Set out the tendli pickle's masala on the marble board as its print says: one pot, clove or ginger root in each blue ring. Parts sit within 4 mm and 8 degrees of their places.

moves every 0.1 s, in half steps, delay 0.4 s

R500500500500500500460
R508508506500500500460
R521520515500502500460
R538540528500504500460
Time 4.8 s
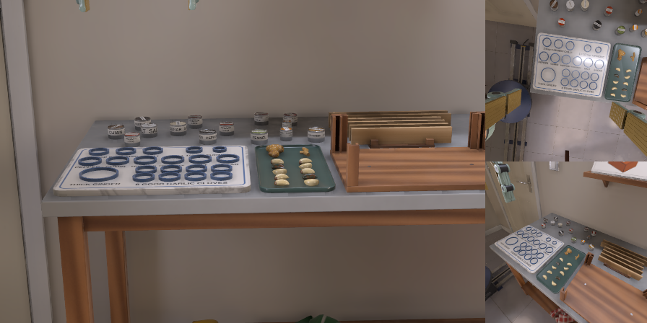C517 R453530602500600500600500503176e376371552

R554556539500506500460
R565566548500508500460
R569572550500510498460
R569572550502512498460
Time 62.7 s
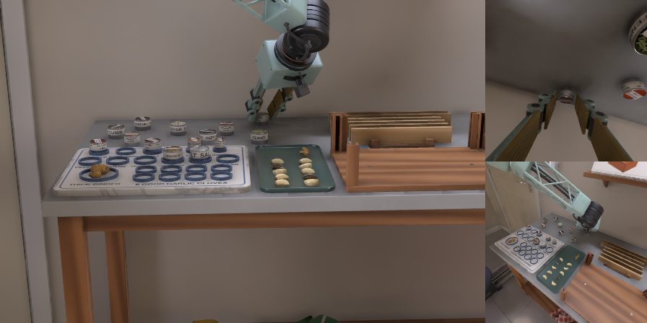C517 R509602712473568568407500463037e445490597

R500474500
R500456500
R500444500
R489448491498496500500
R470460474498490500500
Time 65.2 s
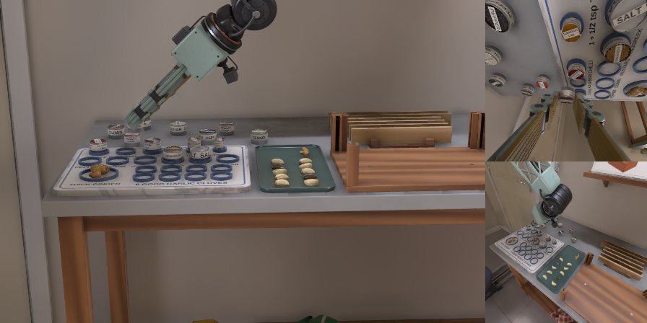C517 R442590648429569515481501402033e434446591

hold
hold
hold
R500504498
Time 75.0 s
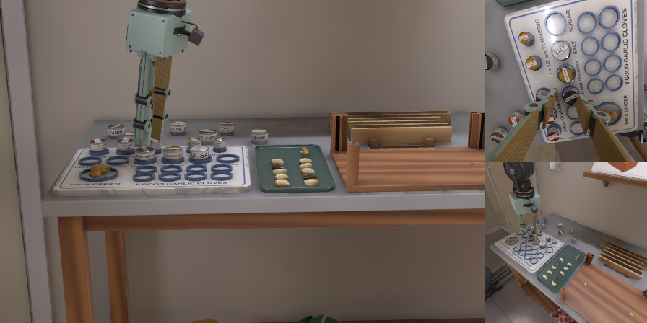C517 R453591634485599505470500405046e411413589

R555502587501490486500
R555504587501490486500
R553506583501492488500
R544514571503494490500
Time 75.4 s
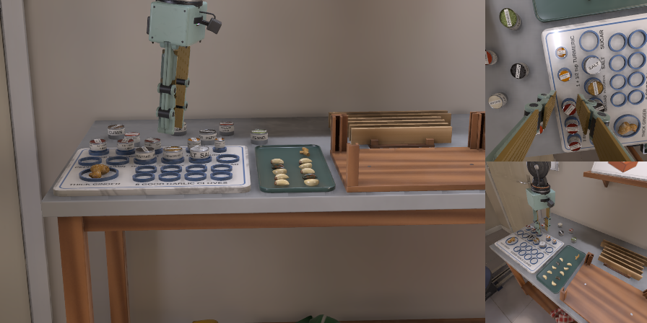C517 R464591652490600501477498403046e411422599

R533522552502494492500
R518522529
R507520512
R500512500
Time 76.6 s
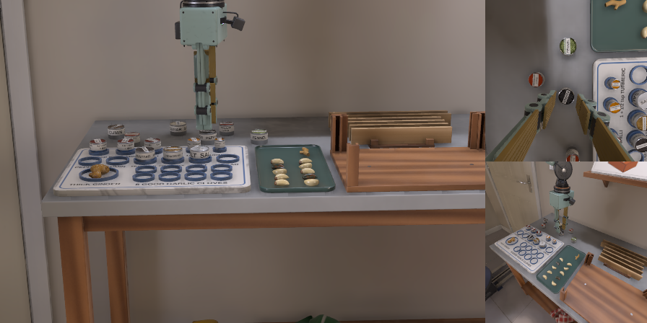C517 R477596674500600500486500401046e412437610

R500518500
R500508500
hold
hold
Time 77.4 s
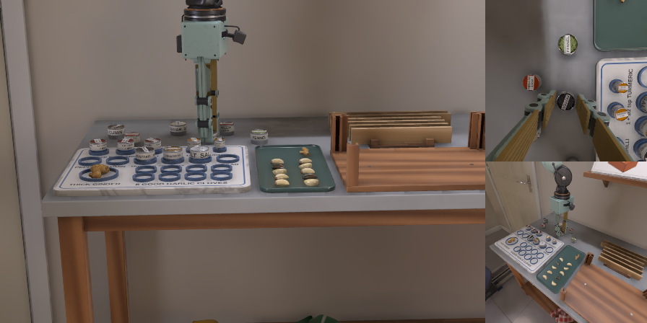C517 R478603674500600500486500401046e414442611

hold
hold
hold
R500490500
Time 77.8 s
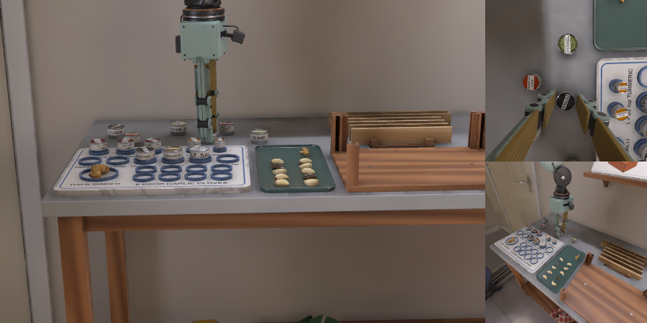C517 R478603674501600500486500401037e414441612

R500474500
R500456500
R500444500
R489448491
R467462476500502502500
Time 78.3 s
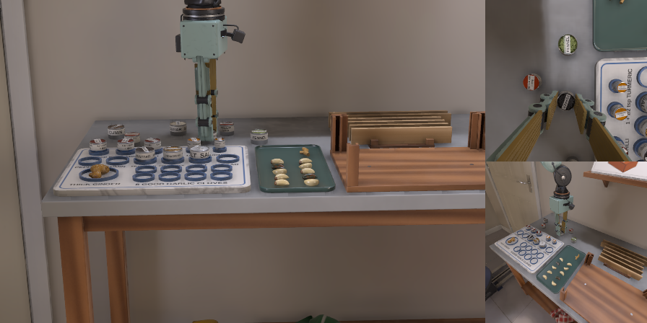C517 R478602674501600500486500401037e414441611

R445478457
R426488439
R412494431
R408498428
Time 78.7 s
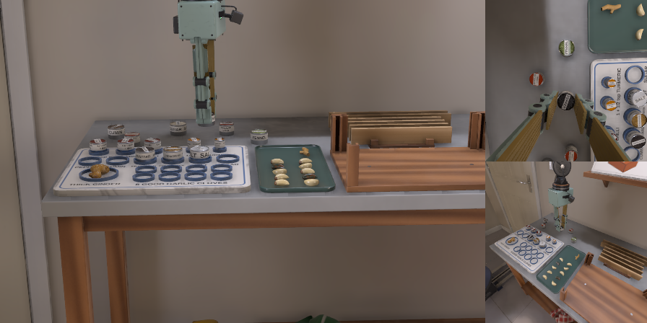C517 R475591672501600500485500401037e410431608

R408500428
R408500428
R408500428
R408500428
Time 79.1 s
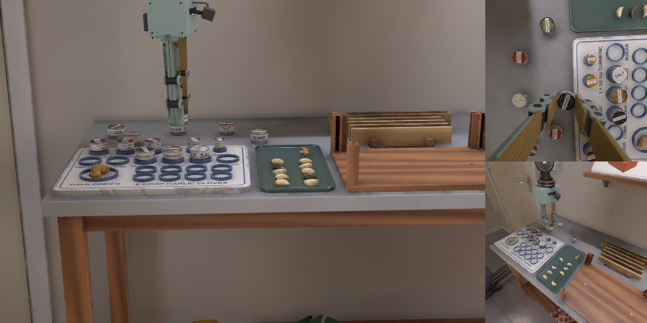C517 R459589659502600501485502401037e402416602

R410500428
R410502428
R418510437
R433518450
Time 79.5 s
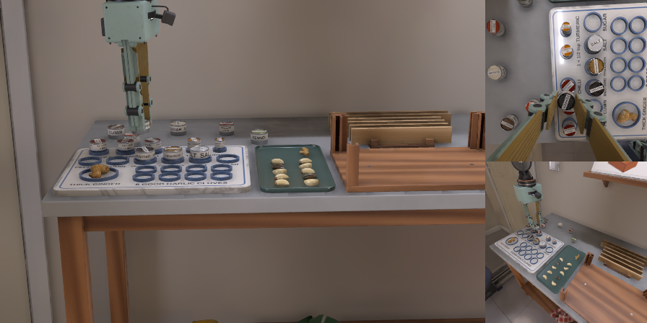C517 R440589644502600502485502401037e394405597

R458528467
R483538483
R498534496
R502520500
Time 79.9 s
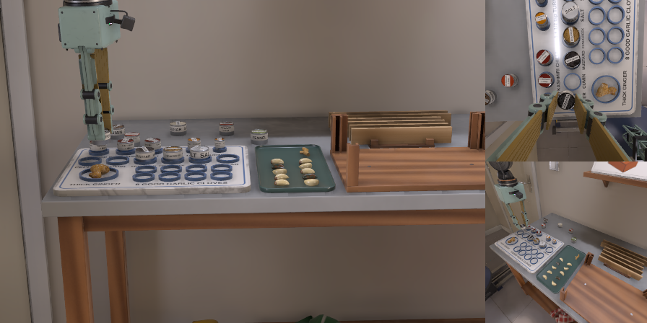C517 R424590631502600502485502401037e389399594

hold
R500498500
hold
R500502500
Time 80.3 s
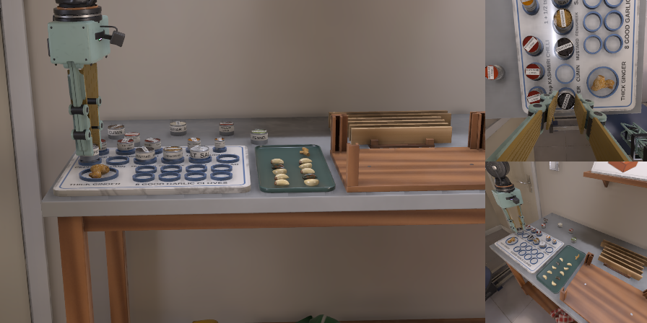C517 R421597628500600500485500401037e391403597

R502504500
R502510500
R502514498500498500500
R500512498
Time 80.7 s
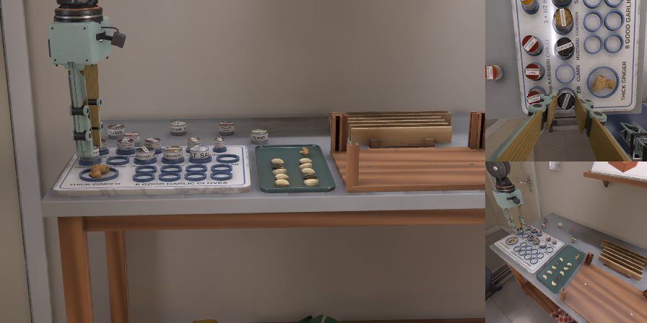C517 R421597628500600500485500401037e391403597

R500506500
hold
hold
R500500500
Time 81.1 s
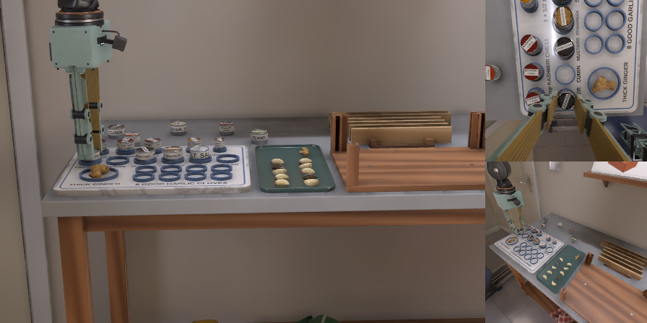C517 R421599628500600500486500401037e393404597

hold
hold
hold
R500500500500500500509
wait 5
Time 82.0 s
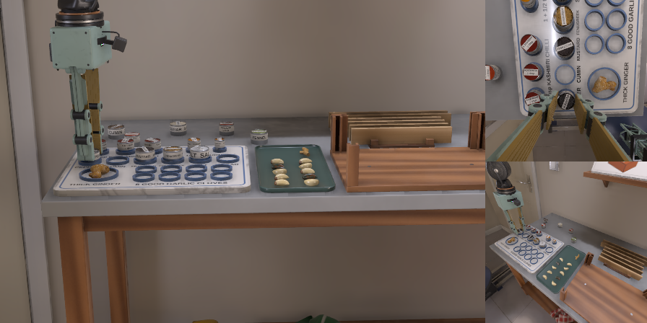C517 R421599628500600500486500401037e392404598

R500494500
R500478500
R499466510
R502466534
R504476562
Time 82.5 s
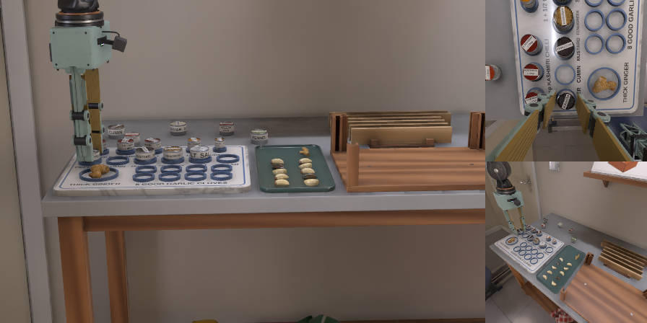C517 R421599628500600500486500401046e392404597

R507486589
R506494607
R507498613
R507500613
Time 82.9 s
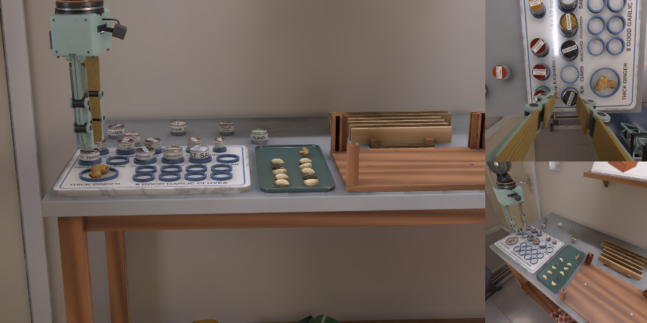C517 R422593635500600500486500401046e388401597

R509502613
R509502613
R507504613
R508508605
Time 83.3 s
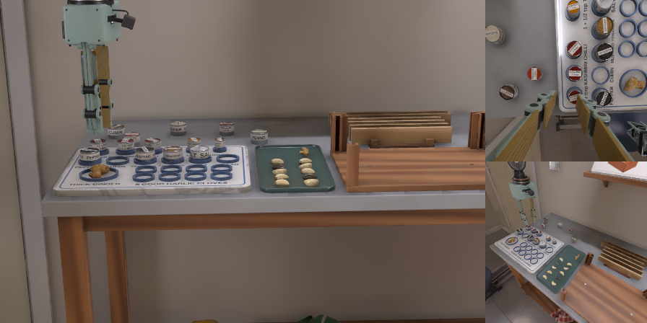C517 R423592654500600498485498401046e385406605

R505516586
R504522558
R502518528
R502514508
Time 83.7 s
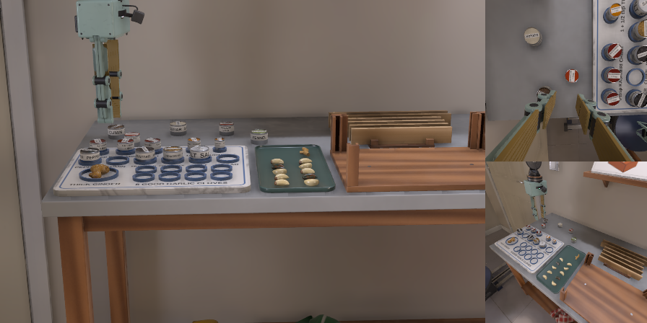C517 R424592680500600498485498401046e383417618

hold
R500502498
hold
hold
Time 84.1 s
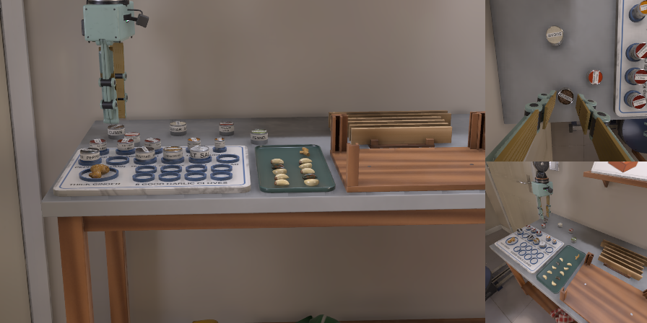C517 R425596688500600498486498401046e383423623

R500518500
R502534500
R502538500
R500528500
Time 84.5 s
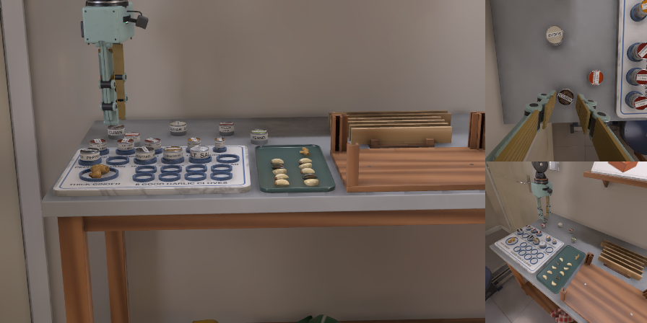C517 R425596687500600500486500401046e383422623

R498514500
R500506500
hold
hold
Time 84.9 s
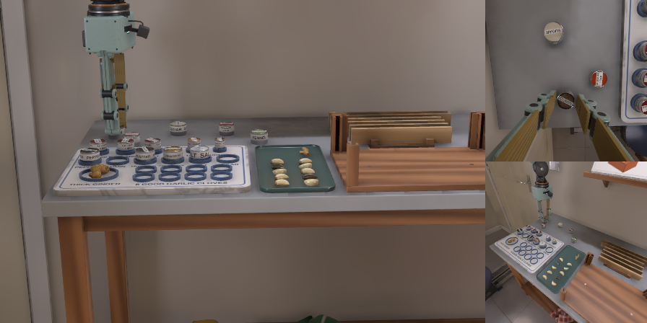C517 R425602687500600500486500401046e384426625

R500500500502502500489
hold
R500500500500500500500
hold
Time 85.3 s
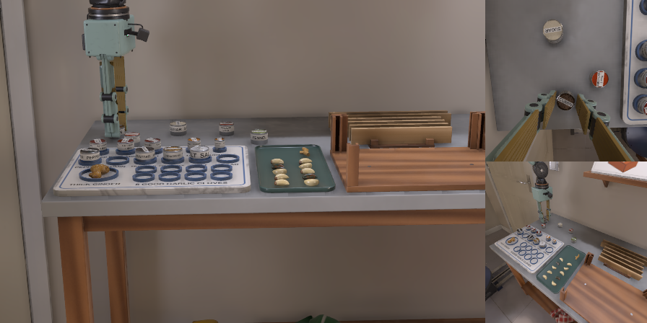C517 R425603687500600500486500401046e385427625

hold
hold
R500498500
R500484500
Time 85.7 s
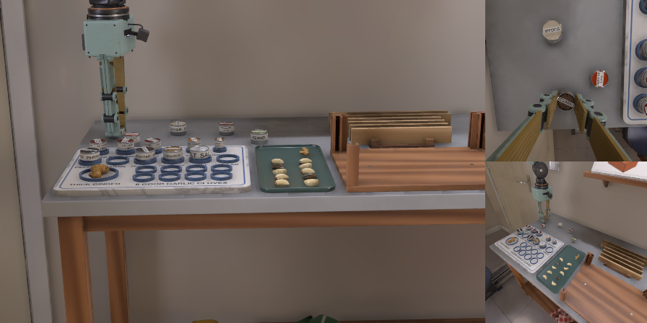C517 R425603687500600500485500401037e385426625

R500464500
R500448500
R500446494
R504456474
R509468448
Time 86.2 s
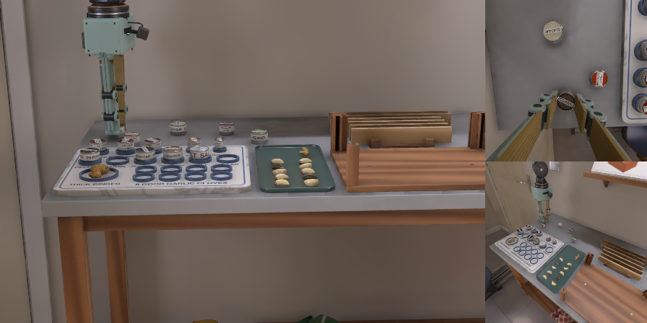C517 R425601687500600500485500401037e384426624

R513484419
R516492399
R517498389
R519498387
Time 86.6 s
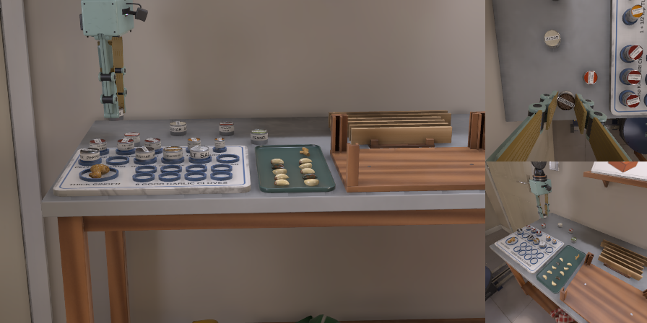C517 R426590682500600501485501401037e382416618

R519500389
R517500387
R517502389
R517504391
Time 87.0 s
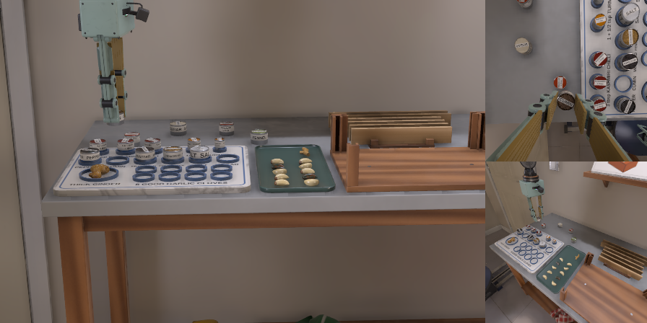C517 R429590663500600502485502401037e386410609

R515514411
R512522433
R506534464
R501538488
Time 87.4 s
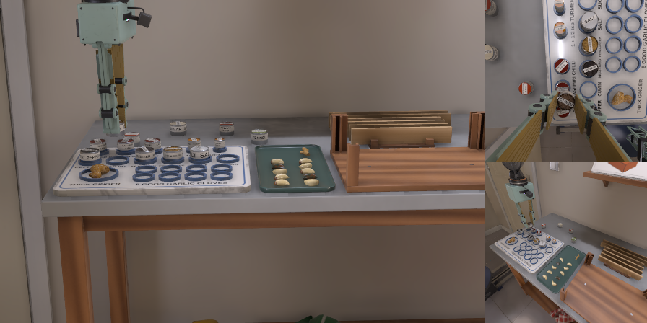C517 R433590638500600502485502401037e393402595

R500528502
hold
hold
hold
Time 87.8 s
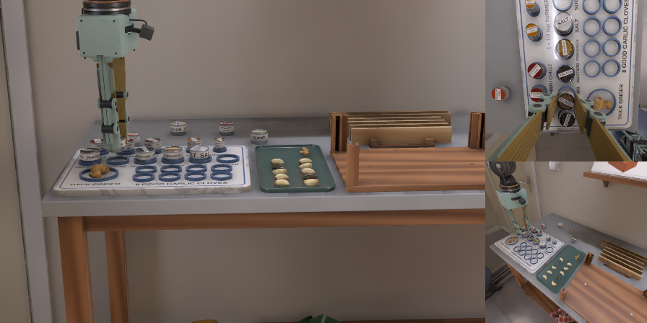C517 R435596629500600501485501401037e398405593

R500504498
R502508498
R502512498
R502512500
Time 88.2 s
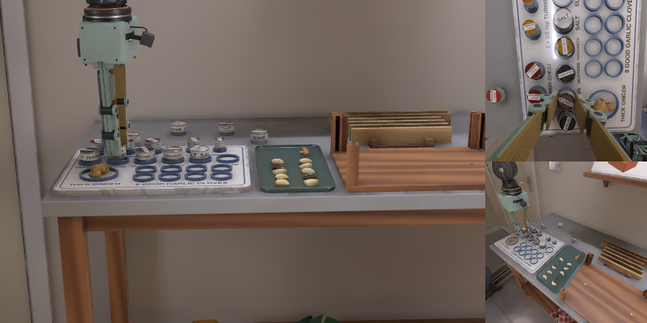C517 R435597629500600500485500401037e398406594

R500508500
hold
hold
R500500500500500500509
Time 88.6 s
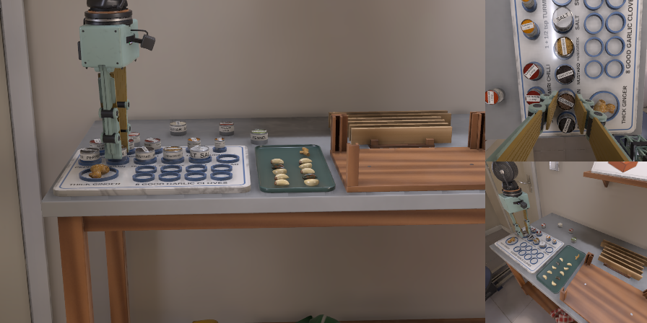C517 R435599629500600500485500401037e399407594

hold
hold
hold
R500498500
R500482500
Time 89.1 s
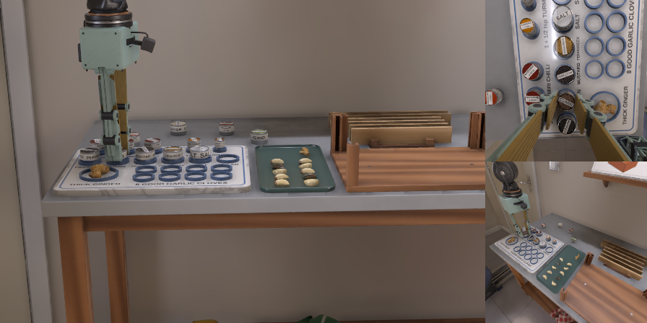C517 R435600629500600500485500401038e400408595

R502464502
R509460523
R519470549
R529486576
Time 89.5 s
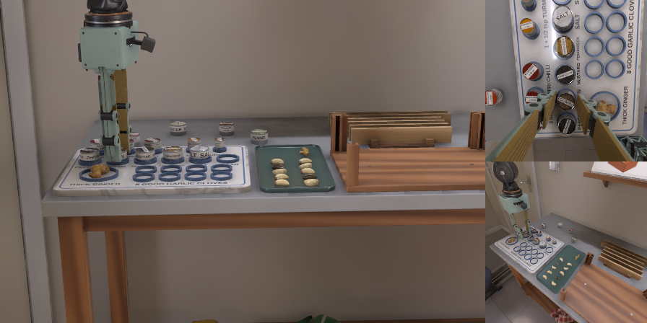C517 R435599629500600500485500401046e399407594

R536492592
R540498603
R540500605
R540502605
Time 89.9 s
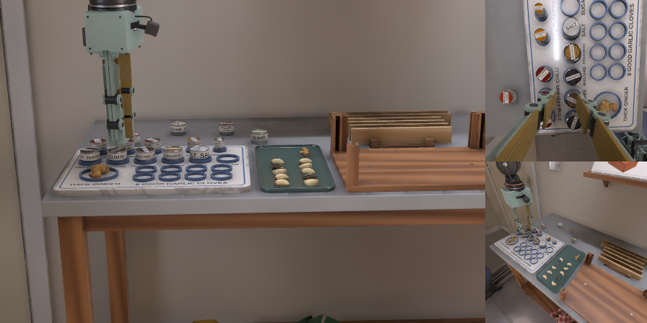C517 R438592637500600500485500401046e396405595

R540502603
R542500603
R540502603
R542504603
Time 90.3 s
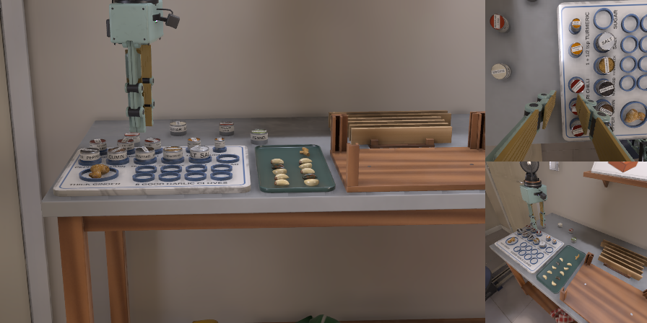C517 R445591656499600499485498401046e397412603

R540508599
R533514584
R524520564
R514520533
